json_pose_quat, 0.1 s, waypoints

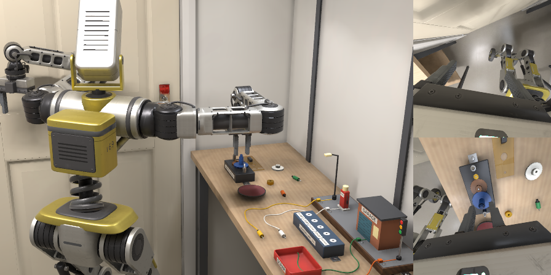R 423 -345 99, 0 0 -100, 56 -83 0, 31. L 168 384 245, 0 0 -100, 0 -100 0, 110. Base. Camera -1456 -842 846, 89 30 -34, 32 -95 1
{"right": {"position": [0.423, -0.345, 0.099], "rotation": [0.000, 0.957, 0.290, 0.002], "gripper": 0.031}, "left": {"position": [0.168, 0.384, 0.245], "rotation": [0.000, -1.000, 0.001, 0.000], "gripper": 0.110}, "base": [0.000, 0.000, 0.000]}

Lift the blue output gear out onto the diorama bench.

{"right": {"position": [0.421, -0.345, 0.069], "rotation": [0.001, 0.957, 0.290, -0.001]}, "base": [0.001, 0.000, 0.000]}
